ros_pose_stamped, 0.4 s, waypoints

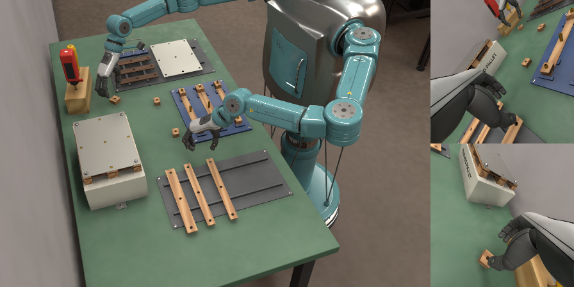R 693 -260 63, 0 0 -100, 86 51 0, 46, tips 15 16 125, 21 78 125, 4 78 126. L 541 142 64, 0 0 -100, -82 58 0, 45, tips 15 -17 124, 21 -77 125, 4 -77 125. Base. Camera 963 996 1016, -34 -62 -70, -88 48 0
right_pose: {position: {x: 0.6930, y: -0.2605, z: 0.0633}, orientation: {x: -0.495, y: -0.869, z: 0.001, w: 0.001}}
right_gripper: {position: 0.0462}
right_thumb: {thumb_x: 0.0152, thumb_y: 0.0164, thumb_z: 0.1248}
right_index: {index_x: 0.0210, index_y: 0.0775, index_z: 0.1253}
right_middle: {middle_x: 0.0041, middle_y: 0.0775, middle_z: 0.1255}
left_pose: {position: {x: 0.5408, y: 0.1424, z: 0.0642}, orientation: {x: 0.461, y: -0.887, z: 0.001, w: 0.002}}
left_gripper: {position: 0.0454}
left_thumb: {thumb_x: 0.0149, thumb_y: -0.0167, thumb_z: 0.1240}
left_index: {index_x: 0.0211, index_y: -0.0772, index_z: 0.1252}
left_middle: {middle_x: 0.0038, middle_y: -0.0771, middle_z: 0.1254}
base: {forward: 0.0000, left: 0.0000, turn_left: 0.000}

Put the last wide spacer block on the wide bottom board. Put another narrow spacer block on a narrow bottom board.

right_pose: {position: {x: 0.6908, y: -0.2657, z: 0.0504}, orientation: {x: -0.494, y: -0.870, z: 0.001, w: 0.001}}
right_gripper: {position: 0.0463}
right_thumb: {thumb_x: 0.0153, thumb_y: 0.0169, thumb_z: 0.1248}
right_index: {index_x: 0.0210, index_y: 0.0772, index_z: 0.1253}
right_middle: {middle_x: 0.0042, middle_y: 0.0771, middle_z: 0.1255}
left_pose: {position: {x: 0.5491, y: 0.0947, z: 0.0607}, orientation: {x: 0.496, y: -0.868, z: 0.001, w: 0.002}}
left_gripper: {position: 0.0402}
left_thumb: {thumb_x: 0.0149, thumb_y: -0.0188, thumb_z: 0.1240}
left_index: {index_x: 0.0211, index_y: -0.0752, index_z: 0.1252}
left_middle: {middle_x: 0.0038, middle_y: -0.0751, middle_z: 0.1254}
